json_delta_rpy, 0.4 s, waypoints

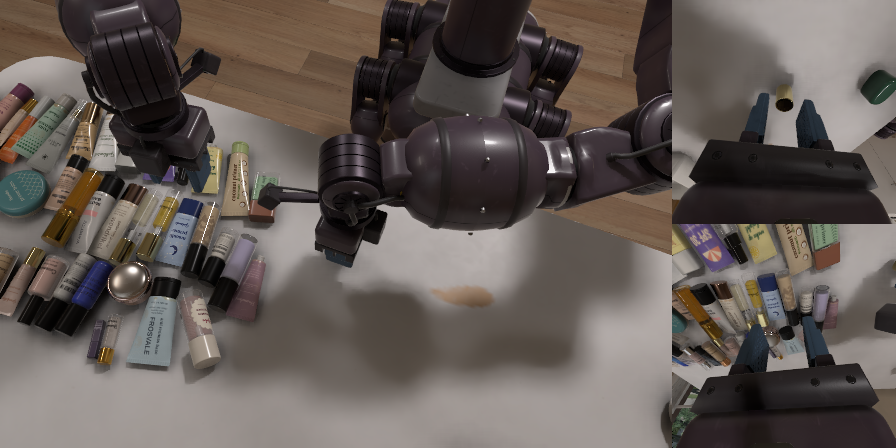R 728 -301 890, 0 0 -100, -11 99 0, 44. L 700 -87 784, -1 0 -100, -100 3 1, 36. Camera 1011 0 1423, -46 -15 -88, -34 94 2

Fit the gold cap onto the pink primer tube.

{"right": {"position": {"x": -0.1, "y": -0.2, "z": 0.3}, "rotation": {"roll": 0.1, "pitch": -0.1, "yaw": 0.1}}, "left": {"position": {"x": 0.4, "y": 1.7, "z": -28.5}, "rotation": {"roll": 0.0, "pitch": -0.1, "yaw": 0.1}}}
